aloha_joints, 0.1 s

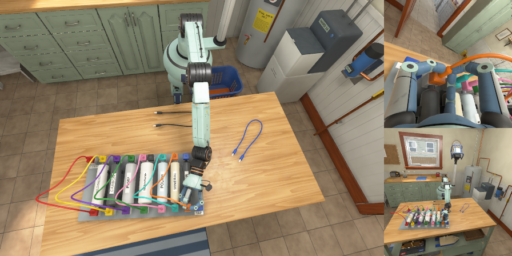R joints 6 74 52 -142 33 -133, 859 -176 81, 88 -43 -22, -37 -89 26, 9, tips 0 -13 132, 10 9 131, -2 10 130. Torso joints 304. Base. Camera 884 -197 937, -42 12 -90, 19 98 4
[0.101, 1.290, 0.900, -2.480, 0.584, -2.325, 0.06, 0.000, -0.013, 0.132, 0.010, 0.009, 0.131, -0.002, 0.010, 0.130, 0.304, 0.000, 0.000, 0.000]

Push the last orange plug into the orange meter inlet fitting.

[0.103, 1.285, 0.911, -2.473, 0.573, -2.336, 0.09, 0.000, 0.009, 0.114, -0.016, -0.009, 0.104, 0.015, -0.009, 0.105, 0.303, 0.000, 0.000, 0.000]
